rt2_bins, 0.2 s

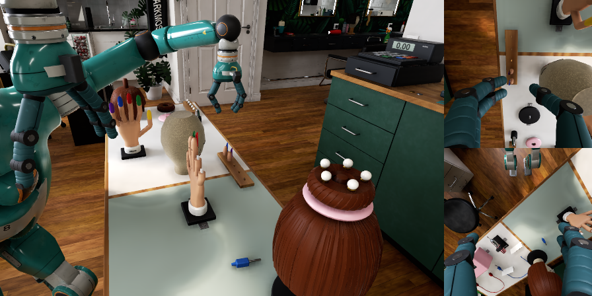R 436 -56 341, 0 0 -100, 0 100 0, 126, tips 0 -75 146, 12 74 147, -12 74 147. L 501 483 230, 1 -1 -100, -80 -59 -1, 36, tips 0 27 146, 12 -26 146, -12 -26 146. Camera 749 -319 533, -27 84 -47, 95 32 2

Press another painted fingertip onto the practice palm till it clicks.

0 128 128 128 128 128 128 0 128 128 128 128 128 128 128 128 128 119 159 113 127 128 131 183 128 128 128 128 128 128 128 128 128
